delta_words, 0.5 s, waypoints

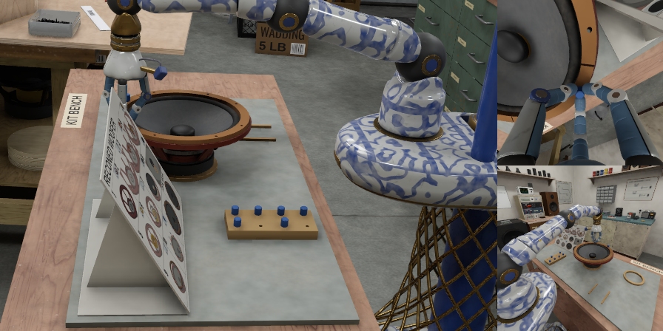R -215 639 1536, 0 100 -1, -87 0 -49, 11, tips 0 -14 146, 11 6 147, -12 7 146. Base. Camera 796, 3 43 90, 100 -7 0

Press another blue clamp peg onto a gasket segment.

R right 27 up 24 near 18 tipaway 0 open 17t500492499i508505499m493504500
